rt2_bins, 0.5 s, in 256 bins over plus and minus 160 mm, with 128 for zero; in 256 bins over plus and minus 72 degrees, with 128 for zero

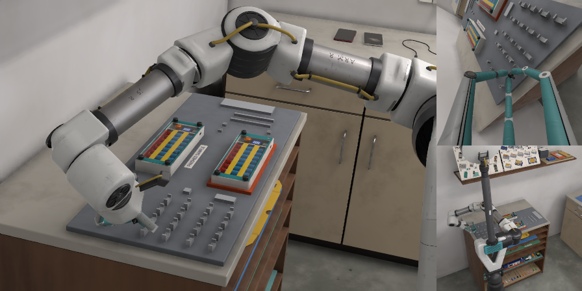R 585 -25 57, 15 -73 -67, -14 65 -75, 10, tips 0 -10 197, 11 5 199, -11 4 199. Base. Camera 110 1007 757, 27 -86 -43, -94 -33 7

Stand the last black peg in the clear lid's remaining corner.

0 149 49 129 128 128 198 255 128 128 128 128 128 128 128 128 128 128 128 128
